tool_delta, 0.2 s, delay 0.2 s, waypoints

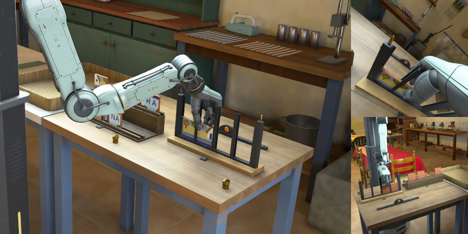R 143 614 1579, 8 100 2, 68 -7 73, 25, tips 19 34 148, 30 77 150, 8 78 150, -13 48 79. Base. Camera 718, 2 35 94, 100 -7 0

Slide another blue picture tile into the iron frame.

R498503460500500500501t500499500i500500500m500500500r500500500 B500500500
